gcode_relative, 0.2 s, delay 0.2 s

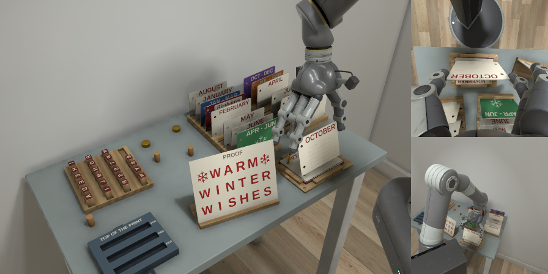R 219 -325 120, -9 24 -97, 81 58 7, 133, tips 0 -80 177, 30 112 166, 0 76 179, -30 111 167. Base. Camera 445 464 692, 5 -80 -60, -100 -4 -2

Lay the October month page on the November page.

G91 G1 X8.7 Y-11.2 Z-16.4 A-0.5 B0.8 C-0.9 S118.6
